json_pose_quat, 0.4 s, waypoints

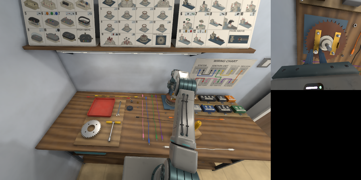R 723 -163 102, -1 0 -100, -98 -21 1, 18. Base. Head 2 41. Camera 8 153 761, 75 3 -66, 4 -100 0
{"arm": {"position": [0.723, -0.163, 0.102], "rotation": [0.002, 0.777, -0.630, -0.002], "gripper": 0.018}, "base": [0.000, 0.000, 0.000], "head": [0.040, 0.719]}

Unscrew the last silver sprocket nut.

{"arm": {"position": [0.724, -0.163, 0.102], "rotation": [0.004, 0.450, -0.893, 0.000]}}
